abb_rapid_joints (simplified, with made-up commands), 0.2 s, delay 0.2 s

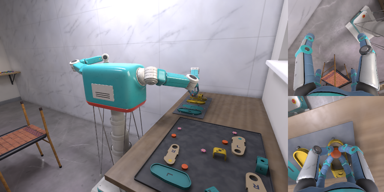R joints 56 52 -34 62 65 -98 73, 563 -447 45, 0 -1 -100, 48 -88 1, 22, tips 0 -17 122, 18 0 123, 0 18 123, -18 0 122. L joints 47 89 -25 126 -77 101 -39, 341 376 187, 0 0 -100, 0 -100 0, 126, tips 0 73 123, 73 0 123, 0 -73 123, -73 0 123. Torso joints 406. Base. Camera -805 -718 509, 81 48 -33, 49 -87 -5
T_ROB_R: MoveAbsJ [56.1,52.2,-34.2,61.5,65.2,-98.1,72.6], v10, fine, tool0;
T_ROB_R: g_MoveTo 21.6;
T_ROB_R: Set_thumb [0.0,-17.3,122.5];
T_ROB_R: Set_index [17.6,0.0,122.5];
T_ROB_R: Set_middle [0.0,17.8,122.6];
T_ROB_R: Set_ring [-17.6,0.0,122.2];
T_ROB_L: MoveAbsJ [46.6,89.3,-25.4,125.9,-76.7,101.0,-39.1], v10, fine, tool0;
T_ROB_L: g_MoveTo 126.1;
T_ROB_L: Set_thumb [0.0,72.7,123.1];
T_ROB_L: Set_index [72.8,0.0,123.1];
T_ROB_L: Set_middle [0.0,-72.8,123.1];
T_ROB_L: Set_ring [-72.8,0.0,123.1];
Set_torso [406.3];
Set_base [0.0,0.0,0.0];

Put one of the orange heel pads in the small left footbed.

T_ROB_R: MoveAbsJ [55.6,51.8,-34.3,61.4,64.9,-97.4,72.5], v20, fine, tool0;
T_ROB_R: g_MoveTo 7.0;
T_ROB_R: Set_thumb [0.0,-12.0,120.1];
T_ROB_R: Set_index [10.0,0.0,119.4];
T_ROB_R: Set_middle [0.0,10.0,119.4];
T_ROB_R: Set_ring [-10.9,0.0,119.0];
Set_base [0.1,-0.1,0.0];
